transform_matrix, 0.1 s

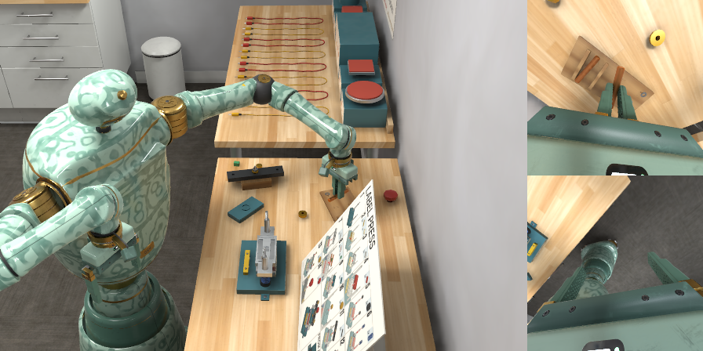R 359 -277 1143, 0 0 -100, 0 -100 0, 110. L 488 514 885, 1 0 -100, -95 32 -1, 11. Base. Camera 1171 -887 2147, -45 65 -61, 84 55 -3
right matrix: 1.000 0.000 -0.001 0.359 0.000 -1.000 0.000 -0.277 -0.001 0.000 -1.000 1.143; gripper: 0.110
left matrix: -0.322 -0.947 0.012 0.488 -0.947 0.323 0.004 0.514 -0.008 -0.010 -1.000 0.885; gripper: 0.011
base: 0.000 0.000 0.000

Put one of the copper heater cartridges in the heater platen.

right matrix: 1.000 0.000 0.000 0.359 0.000 -1.000 0.000 -0.278 0.000 0.000 -1.000 1.143
left matrix: -0.573 -0.819 0.004 0.485 -0.819 0.573 0.004 0.479 -0.005 -0.001 -1.000 0.909; gripper: 0.000
